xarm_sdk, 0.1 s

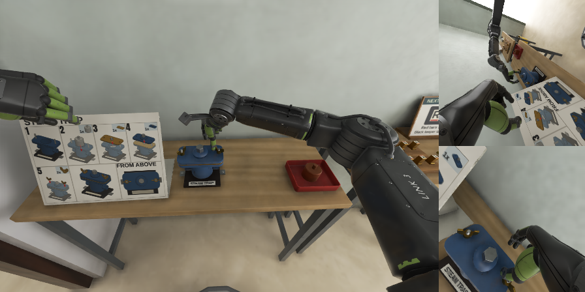R 577 16 142, -1 0 -100, 95 30 -1, 50, tips 15 12 125, 24 77 126, 6 77 125, -10 40 66, -21 39 60. L 422 326 345, 58 1 -81, -1 100 0, 20, tips 15 -22 125, 15 -71 125, 7 -44 74, -10 -40 66, -22 -39 59. Base. Head -2 43. Camera 105 0 559, 73 -3 -68, -4 -100 0
right.set_servo_cartesian([576.8, 16.3, 141.6, -179.2, -0.1, 107.3])
right.set_gripper_position(442)
right.move_thumb(15.3, 12.2, 124.8)
right.move_index(23.6, 77.0, 125.8)
right.move_middle(6.2, 77.1, 125.5)
right.move_ring(-9.7, 40.2, 65.9)
right.move_little(-21.5, 38.8, 59.5)
left.set_servo_cartesian([422.2, 325.5, 345.1, 179.9, 35.7, -179.4])
left.set_gripper_position(176)
left.move_thumb(15.0, -22.3, 124.7)
left.move_index(15.1, -70.8, 125.3)
left.move_middle(6.6, -43.6, 74.1)
left.move_ring(-10.2, -39.9, 66.3)
left.move_little(-21.5, -38.9, 59.4)
base.move(0.0, 0.0, 0.0)
head.move(-2.0, 43.1)

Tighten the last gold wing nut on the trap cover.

right.set_servo_cartesian([591.7, 4.7, 141.4, -179.5, -0.2, 107.3])
right.set_gripper_position(393)
right.move_thumb(15.4, 18.3, 124.3)
right.move_middle(6.2, 77.0, 125.5)
right.move_ring(-9.7, 40.2, 66.0)
right.move_little(-21.0, 38.8, 58.8)
left.set_servo_cartesian([422.9, 325.2, 345.0, 180.0, 35.7, -179.4])
left.set_gripper_position(175)
left.move_index(15.5, -71.0, 125.2)
left.move_middle(6.6, -43.7, 74.3)
left.move_ring(-10.3, -39.9, 66.5)
left.move_little(-21.5, -39.3, 59.4)
base.move(0.0, 0.2, 0.0)
head.move(-2.1, 43.0)
